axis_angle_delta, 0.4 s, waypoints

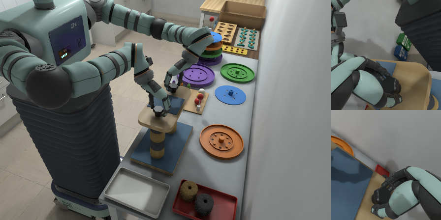R 482 -102 264, -1 0 -100, 95 -31 -1, 38, tips 13 14 104, 18 65 105, 2 63 105. L 491 47 266, 0 0 -100, 58 81 0, 38, tips 15 -14 105, 18 -65 106, 3 -63 105. Base. Camera 672 -655 787, -21 71 -67, 95 32 4

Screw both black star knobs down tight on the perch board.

right position: -0.1 -0.1 0.1; rotation: 0.00 0.00 1.00 55.4; gripper: 4.6; thumb: 0.0 -0.4 0.0; index: 0.0 0.2 0.0; middle: 0.1 0.5 0.0
left position: 0.0 -0.1 0.0; rotation: 0.00 0.00 1.00 55.2; gripper: 4.5; thumb: -0.2 0.3 0.0; index: 0.0 -0.4 0.0; middle: 0.0 -0.5 0.0
base: 0.0 0.0 0.0
